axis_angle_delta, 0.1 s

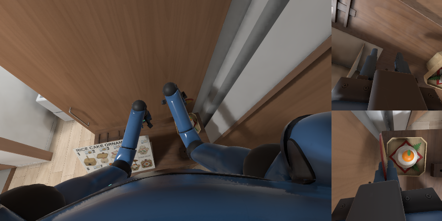R 534 -203 294, 15 -47 -87, -97 -22 -5, 6. L 480 71 182, 0 0 -100, 30 -95 0, 40. Base. Camera 98 -11 956, 52 -8 -85, -16 -99 0

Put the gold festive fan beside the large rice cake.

right position: 2.9 -2.0 -0.2; rotation: -0.05 0.08 -1.00 7.5; gripper: 0.0
left position: 0.0 0.0 0.0
base: 0.0 0.0 0.0
